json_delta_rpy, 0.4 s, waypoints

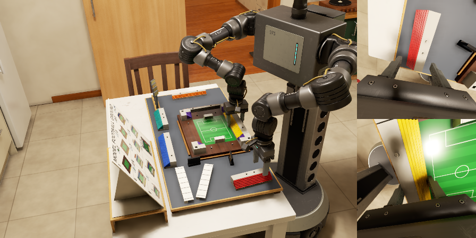R 318 -86 68, 0 0 -100, 92 -40 0, 56. L 481 246 109, 0 0 -100, -31 -95 0, 72. Base. Camera 1322 992 1090, -44 -70 -56, -82 56 -6

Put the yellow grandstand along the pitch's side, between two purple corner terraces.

{"right": {"position": {"x": -0.4, "y": 0.9, "z": -0.1}, "grip": 0.62}, "left": {"position": {"x": 0.1, "y": 0.0, "z": 0.0}}}
